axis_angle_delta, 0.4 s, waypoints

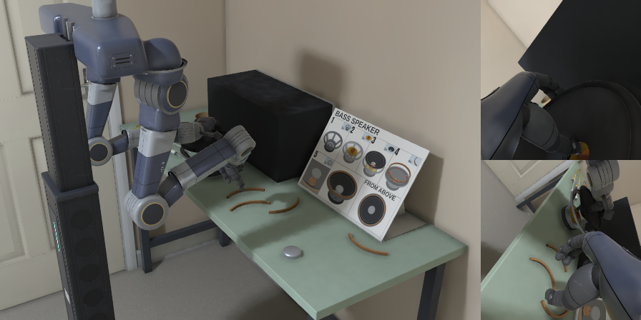R 347 -98 144, 35 3 -94, 0 100 4, 48, tips 15 15 125, 24 79 125, 6 78 125, -10 40 66, -21 40 59. L 484 296 114, 45 36 -82, -63 -52 -57, 80, tips 15 3 125, 24 -92 126, 6 -92 125, -10 -43 56, -22 -42 51. Base. Camera -394 -1362 930, 46 77 -44, 86 -52 0

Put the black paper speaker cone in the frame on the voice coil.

right position: 0.0 0.0 0.0; thumb: 0.0 0.1 0.0; index: 0.0 0.0 0.0; middle: 0.0 0.0 0.0; ring: 0.0 0.0 0.0; little: 0.0 0.0 0.0
left position: 0.0 -0.2 -1.0; rotation: 0.72 -0.70 0.00 1.7; gripper: 6.5; thumb: 0.0 -0.9 0.1; index: -0.1 0.4 0.0; middle: 0.0 0.3 0.0; ring: 0.0 0.0 0.0; little: 0.1 0.1 0.1
base: 0.0 0.0 0.0
